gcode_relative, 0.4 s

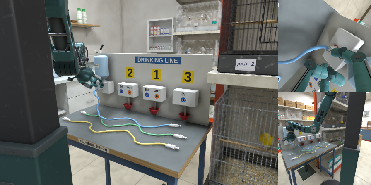R 563 93 1003, 62 -29 -73, 66 -31 68, 37, tips 0 30 107, 22 13 152, -22 13 152. Base. Camera -443 -371 1236, 95 21 -24, 21 -98 -2

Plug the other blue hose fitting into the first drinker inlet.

G91 G1 X-61.8 Y-65.7 Z-2.3 A-0.3 B-0.5 C-11.2 S37.5
